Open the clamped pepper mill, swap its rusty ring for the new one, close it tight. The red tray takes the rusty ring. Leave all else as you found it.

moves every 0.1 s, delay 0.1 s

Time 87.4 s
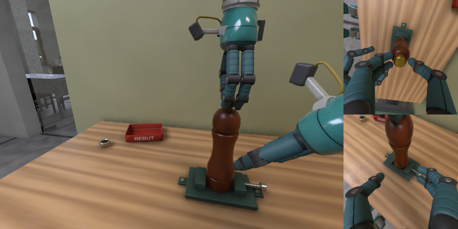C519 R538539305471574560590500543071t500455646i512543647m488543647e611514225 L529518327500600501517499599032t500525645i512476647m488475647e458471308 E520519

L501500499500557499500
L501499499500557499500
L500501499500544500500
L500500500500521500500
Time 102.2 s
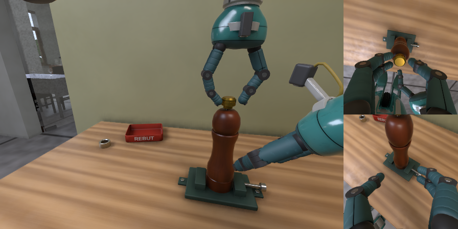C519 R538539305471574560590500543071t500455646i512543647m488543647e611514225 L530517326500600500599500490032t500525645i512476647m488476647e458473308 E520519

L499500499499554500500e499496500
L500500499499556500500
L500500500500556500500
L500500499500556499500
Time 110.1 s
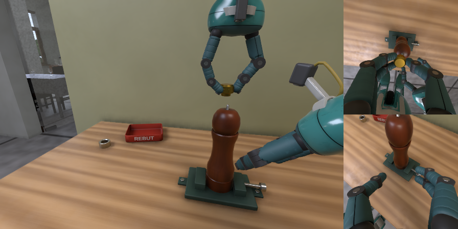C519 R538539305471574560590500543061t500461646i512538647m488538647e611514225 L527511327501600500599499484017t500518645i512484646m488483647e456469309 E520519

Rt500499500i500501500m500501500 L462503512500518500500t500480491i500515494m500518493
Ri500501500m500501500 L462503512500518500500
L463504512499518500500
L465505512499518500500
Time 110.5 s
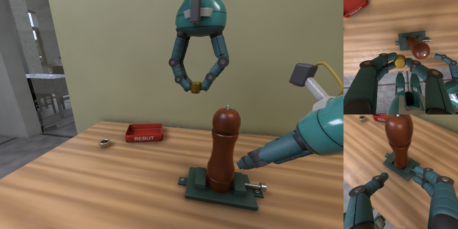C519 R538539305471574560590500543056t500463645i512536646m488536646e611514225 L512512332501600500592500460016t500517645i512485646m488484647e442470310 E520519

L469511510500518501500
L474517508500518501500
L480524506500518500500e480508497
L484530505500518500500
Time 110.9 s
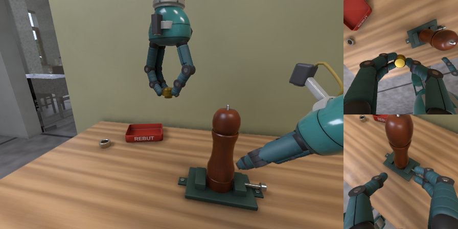C519 R538539305471574560590500543057t500462646i512537646m488537646e611514225 L498516337500600500578500437016t500517645i512485646m488484647e430473310 E520519

L488535504500518500500t500483493i500512496m500516494
L490539503499518500500t500487495i500509497m500513495
L491538502500518500500
L492538503500518500500
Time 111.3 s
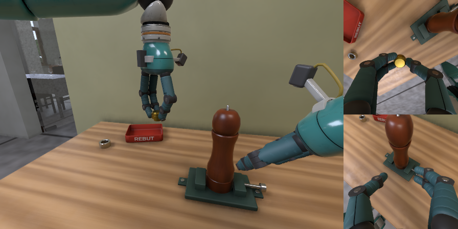C519 R538539305471575560590500543057t500462646i512537646m488537646e611514225 L493531339500600499558500419017t500518645i512484646m488483647e425480309 E520519

L492538502500518500500
R500500501 L492538502500518499500
R498502505 L492538502500518499500
R495505511 L492536502500517500500
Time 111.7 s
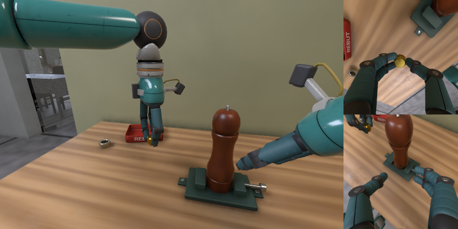C519 R538539306471574560590500543057t500462646i512537646m488537646e611514225 L489548340500600500534500406017t500518645i512484646m488483647e422488307 E520519

R491509519500501500500 L493531502500514500500e497510498
R488511524 L495524502500511500500
R488511525 L496518501500508500500
R489509524501500499500 L498512500501506499500
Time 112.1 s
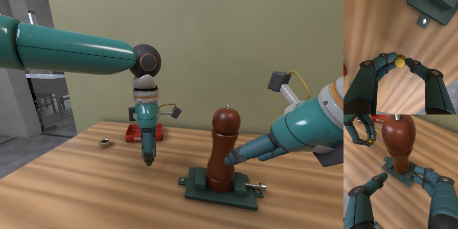C519 R535542313472575560591501542058t500462646i512537646m488537646e606516230 L486561341500600499513499401017t500518645i512484646m488483647e421492306 E520519

R491506519 L499510500501504500500
R493504515 L500509500500504500500
R495503512 L501509500500504500500
R495502510 L500508500500503500500
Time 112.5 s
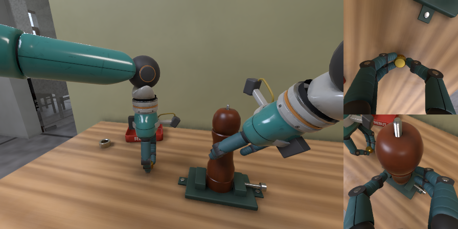C519 R531545322472574561591500542058t500462646i512537646m488537646e600517236 L486566341500600500505500400017t500518645i512484646m488483647e421495306 E520519

R497501506
L500501500t500484493i500511496m500514494
Lt500482492i500513495m500516494
Lt500480491i500514495m500517493
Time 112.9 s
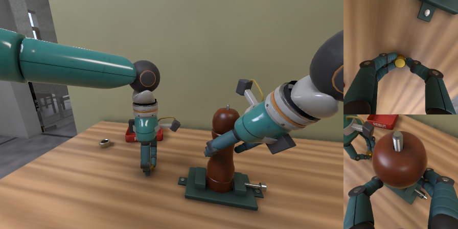C519 R529546325472574561591500542058t500462646i512537646m488537646e598517238 L486568341500600500502500400017t500518645i512484646m488484647e422496305 E520519

Rt500504500i500496500m500496500 Lt500485494i500511496m500513495
Rt500505500i500495500m500495500 Lt500495498i500503499m500505499
Rt500505500 Lt500501500i500499500m500499500
Rt500505500i500495500m500495500 Lt500502500i500498500m500498500
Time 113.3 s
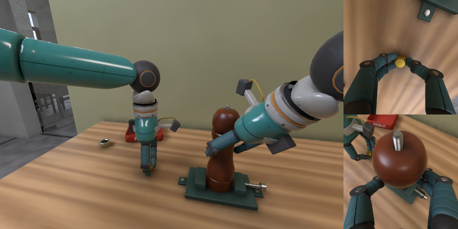C519 R529546325472574561591500542051t500466646i512534646m488534646e598517238 L486568341500600500503500400018t500519645i512484646m488483647e422496305 E520519

Rt500505500i500495500m500495500 Lt500503500i500496500m500497500
Rt500505500i500495500m500495500 Lt500504500i500495500m500496500
Rt500505500i500495500m500495500 Lt500513500i500486500m500486500
Rt500501500i500500501m500495500 Lt500511500
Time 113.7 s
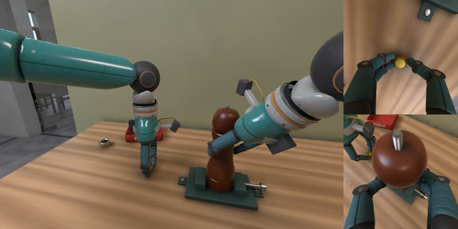C519 R530546324472574561591500542041t500471646i512529647m488529646e598517238 L486568341500600500503500400026t500523645i512480646m488479647e422496305 E520519

Rt500504499i500498500m500498500 Lm500491500
Rt500511497i500492498m500493498
Rt500518494i500486496m500488497
Rt500520493i500485496m500486496
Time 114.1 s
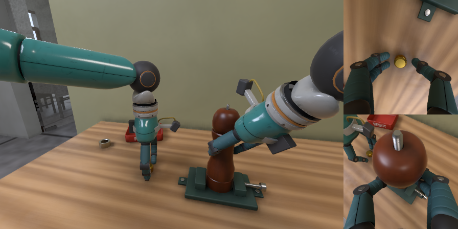C519 R530546324472574561591500542039t500472646i512528647m488527647e598517238 L486568341500600500503500400047t500533645i512469646m488468647e422496305 E520519

R500499500i500485496m500486496 L500499500
R500495500 L500494500
R500490500 L500488500
R500483500 L502478499500501499500
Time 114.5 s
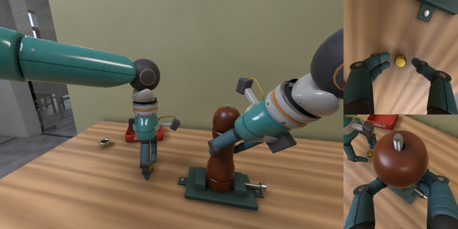C519 R529544324472574561591499542037t500473645i512528647m488527646e598517238 L486567341500600500503500400047t500533645i512468646m488468647e421495305 E520519

R500478500 L504470497500501498500
R500469500 L508468494501501495500
R500463500e503479511 L513472490502502491500
R500458500e503476512 L515483487503503487500
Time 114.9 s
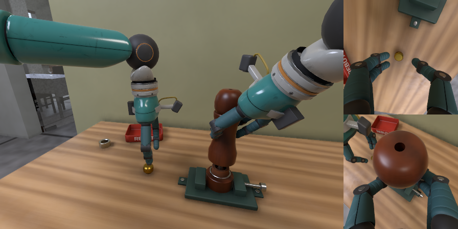C519 R529533324472574561591500542037t500473645i512528647m488527646e599513241 L488554339506600501501501400047t500533645i512468646m488468647e419491306 E520519

R500457500e502476512 L516492487503503485500
R500458500e501477512 L518498486503502484500
R500457501e500476512 L519498486504502483500
R500458500e499476512 L519498485504501483500
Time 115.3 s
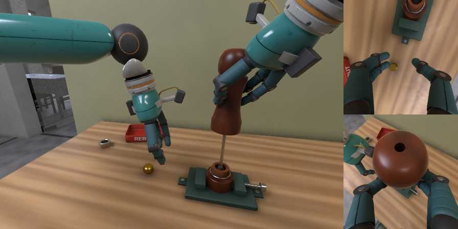C519 R530515324472574561591499542037t500473645i512528647m488527646e600502246 L497551333528596506498507400047t500533645i512468646m488468647e412492304 E520519

R504460499e501477508 L519498485504501483500
R519471494e512484496 L520498484504501483500
R535483488e523492481 L520497485504501483500
R546494484e530500471 L518499485503501485500
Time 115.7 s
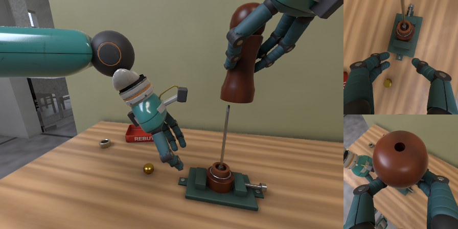C519 R535501323473574561591499542037t500473645i512528647m488527646e602493248 L506550327551585511499513401047t500533645i512468646m488468647e405497299 E520519

R548496483e531500466 L516497488503501487500
R545500484 L511499492502501491500
R539498486 L507499495501500494500
R529499490
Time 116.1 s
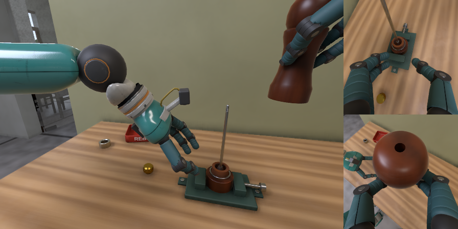C519 R554500316472574561591499542037t500473645i512528647m488527646e614493235 L512549323564575513500517402047t500533645i512468646m488468647e402502296 E520519

R519500493 L501500499500500499500
R509500497
hold
hold
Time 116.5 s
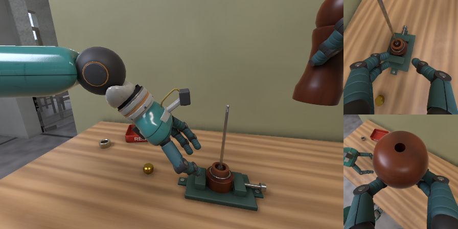C519 R561500313472574561591499542037t500473645i512528647m488527646e619493227 L512549322566574513500517402047t500533645i512468646m488468647e402503295 E520519

hold
L506502501t500502501i500498501m500498500
L513505503e513503506
L523508505t500501500i500498500e522506508
L529510506
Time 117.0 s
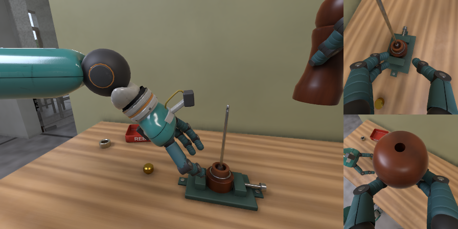C519 R561500313472574561591499542037t500473645i512528647m488527646e619493228 L515550323566574513500517402050t500534646i512467647m488467647e404504297 E520519

R500499499 L528510505501500500500
L521511504
L515510503
L510509502
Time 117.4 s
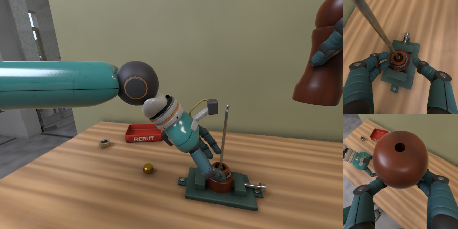C519 R561500313472574561591499542037t500473645i512528647m488527646e619493227 L526554325565574513500518402051t500534645i512466647m488467647e415508299 E520519

L506510501
L504509501
L502506500
hold
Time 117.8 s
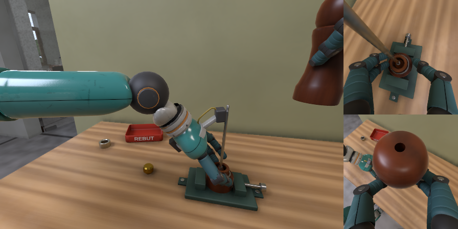C519 R561500313472574561591499542037t500473645i512528647m488527646e619493227 L529558326565574514500518402051t500534645i512466647m488467647e419511299 E520519

hold
hold
Lt500492500i500508500m500509500
Lt500488500i500512500m500512500
Lt500488500i500512500m500501500
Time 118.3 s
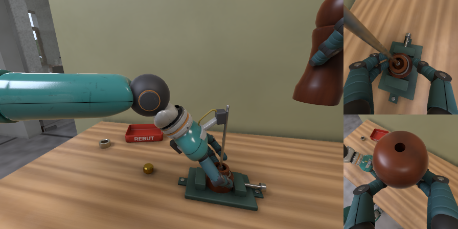C519 R561500313472574561591499542037t500473645i512528647m488527646e619493227 L530559326565574514500518402048t500533645i512467647m488468647e419511299 E520519

Lt500496500i500504500m500502499
Lt500490496i500505497m500512496
Lt500479491i500514495m500524493
Lt500478490i500515494m500524493
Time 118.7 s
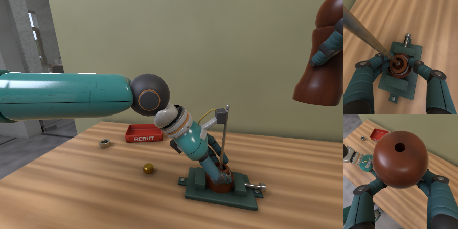C519 R561500313472574561591499542037t500473645i512528647m488527646e619493227 L530558326566574514500518402034t500524645i512477646m488470647e419511299 E520519

Lt500479490i500513495m500523493
Rt500518495i500484496m500485496 L498501500t500478489i500510496m500526491
L498499500t500477489i500511496m500528491
L498498501t500474487i500514494m500532489
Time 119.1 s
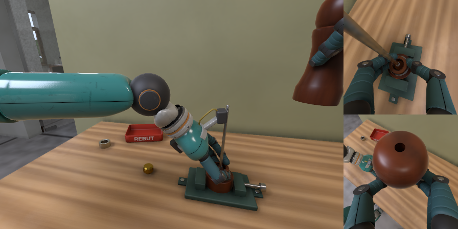C519 R561500313472574561591499542037t500473645i512528647m488527646e619493227 L530558325566574514500518402023t500518643i512485643m488472646e419511299 E520519

L498496501i500514495
L498491501
L498484501t500475488m500534488
L499476502t500475488m500535487
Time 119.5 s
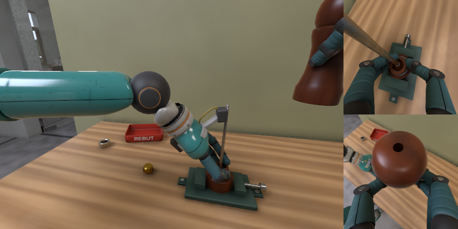C519 R561500313472574561591499542037t500473645i512528647m488527646e619493227 L530557325565574513500518402019t500516642i512489643m488471647e419510299 E520519

L500467502t500475488i500503500m500538485
L501462501t500479490i500497503m500537486
L500457500t500486494i500491505m500529491e499476510
L500453501t500486494i500492503e500473510
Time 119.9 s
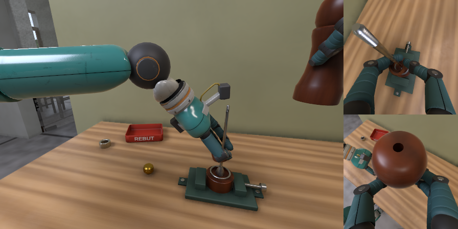C519 R561500313472574561591499542037t500473645i512528647m488527646e619493227 L530545326565574514500518402013t500513642i512497641m488469648e419505301 E520519

L500452501i500495502e501474509
R500499500 L501453500i500500499m500533488e503476508
L500458500t500486494e503478506
L500465500i500501500m500532489e503482505
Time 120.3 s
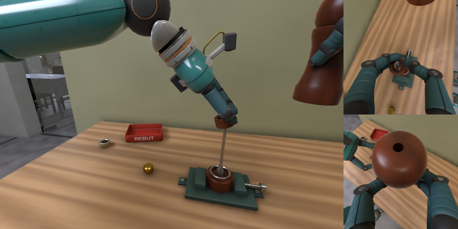C519 R561500313472574561591499542037t500473645i512528647m488527646e619493227 L530524326566574514500518402017t500514643i512491643m488470648e419494305 E520519

L500476500t500487494i500504498m500529490e502487503
L500488500i500503499
L500493501t500488495m500528491
Li500499500m500527491
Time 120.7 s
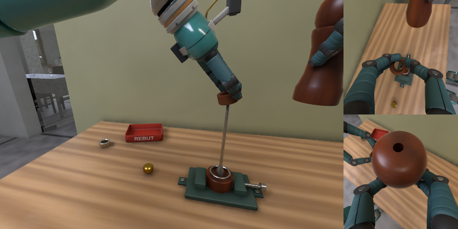C519 R561500313472574561591499542037t500473645i512528647m488527646e619493227 L530513326566574514500518402016t500516644i512494642m488471648e420488307 E520519

Li500499500
Lm500526492
L498500502500499500500t500488495m500525492
L494500507500497500500i500499501
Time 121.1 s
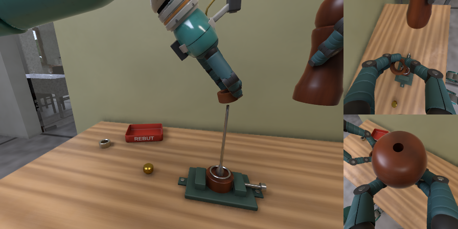C519 R561500313472574561591499542037t500473645i512528647m488527646e619493227 L530513326566574514500518402017t500516644i512493642m488472648e420488307 E520519

L488500515500494500500
L482500523500490500500
L476502530500486500500
L473505535500483500500
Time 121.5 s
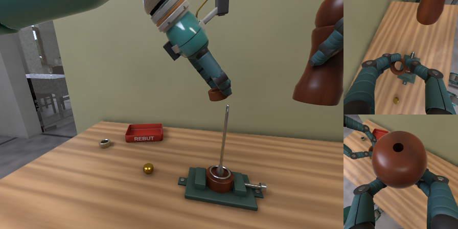C519 R561500313472574561591499542037t500473645i512528647m488527646e619493227 L525513332564574519509518402017t500517644i512492642m488472648e416487306 E520519

L472508536500482500500
L474512534500482501500
L474517532500482501500
L476521530501482500500
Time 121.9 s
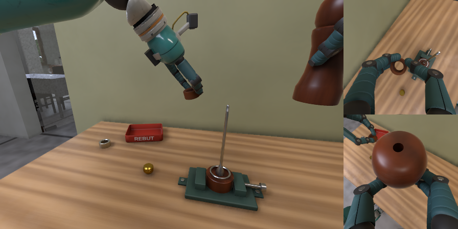C519 R561500313472574561591499542037t500473645i512528647m488527646e619493227 L514516347557574535534518407018t500517644i512492643m488472648e411488304 E520519

L477522530501482500500e495507497
L478522529500482500500e498506498
L477522530500482500500t500489496
L478522529500482500500
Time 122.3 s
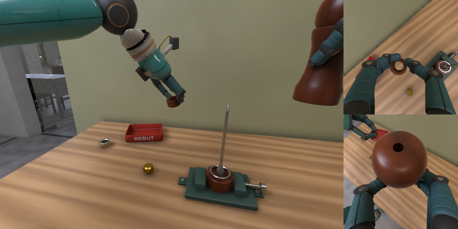C519 R561500313472574561591499542037t500473645i512528647m488527646e619493227 L503525361546574549557518420018t500517644i512492643m488472648e408491303 E520519

L477523529500482501500
L478522529501483501500
L478522530501482500500i500499500m500523492
L477523530500482500500m500522492
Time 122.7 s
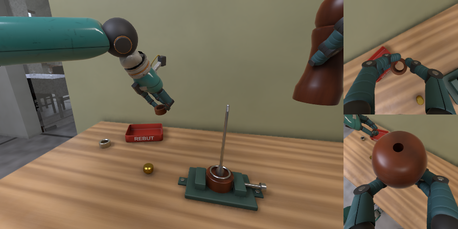C519 R561500313472574561591499542037t500473645i512528647m488527646e619493227 L493535374531575559576518437018t500518645i512492643m488473647e410496302 E520519

L477522530500482500500t500489496m500522493
L478521530501482500500i500499500e516507503
L480520528501483501500e518505503
L482518526500485501500e520505503
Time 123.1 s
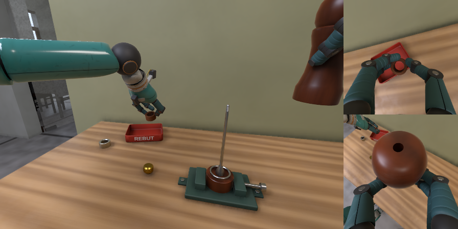C519 R561500313472574561591499542037t500473645i512528647m488527646e619493227 L483545388515574565590517460019t500518645i512491643m488473647e416500302 E520519

L485515520500488500500e517505502
L489510513500492500500t500487495i500501500m500522493
L494505508501495500500
L498502503
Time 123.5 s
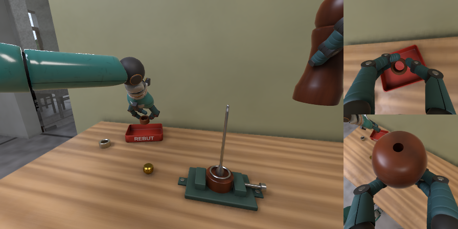C519 R561500313472574561591499542037t500473645i512528647m488527646e619493227 L476552397503575567596518477019t500518645i512491643m488473647e423502303 E520519

hold
hold
hold
L500506498t500488495i500499500m500521493
L501514497
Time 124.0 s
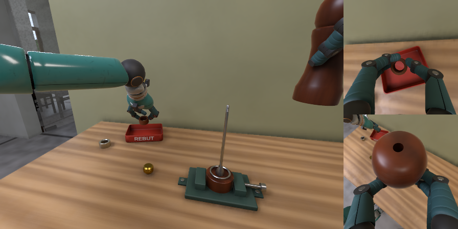C519 R561500313472574561591499542037t500473645i512528647m488527646e619493227 L475552397501574567596518479019t500518645i512492643m488473647e424503303 E520519

L501522496
L501526497
L500524498t500487495i500501500m500522493
L500515500t500486494i500502499m500524492
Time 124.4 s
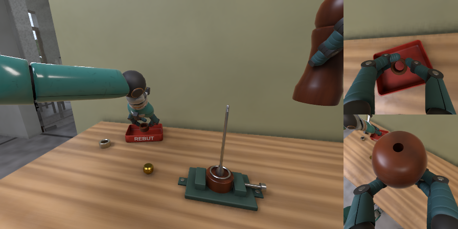C519 R561500313472574561591499542037t500473645i512528647m488527646e619493227 L476561396501574567596518478019t500518645i512491643m488473647e425507302 E520519

L500511499
L500510499
hold
L500504500
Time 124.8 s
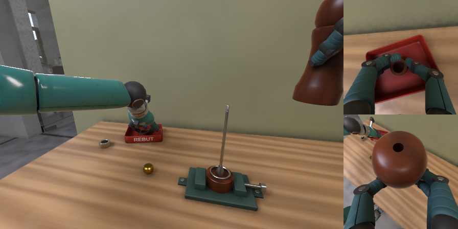C519 R561500313472574561591499542037t500473645i512528647m488527646e619493227 L476566396501574567596518479018t500518644i512493642m488473647e427509301 E520519

hold
L500503499499500500500
Lt500486494i500501500m500525491
L499503500
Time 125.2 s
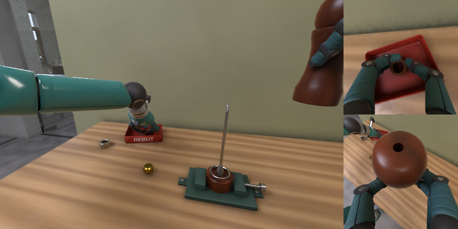C519 R561500313472574561591499542037t500473645i512528647m488527646e619493227 L476566396501574567596518478017t500517644i512493642m488473647e427510301 E520519

Lt500489496m500519494
Lt500496499m500507499
Lt500501500i500498500m500499500
Lt500502500i500497500m500498500
L500501500t500504500i500495500m500496500
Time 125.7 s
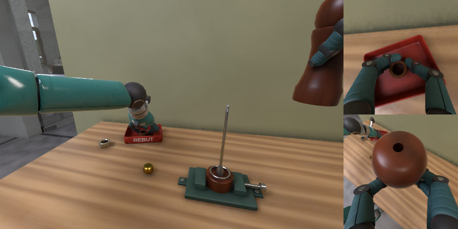C519 R561500313472574561591499542037t500473645i512528647m488527646e619493227 L476567396501575567596518478017t500517644i512493642m488473647e427510301 E520519

Lt500513501i500484503m500492500
Lt500512501i500482504m500496500
Lt500510501i500485504m500500499
Lt500507501i500491502m500503500
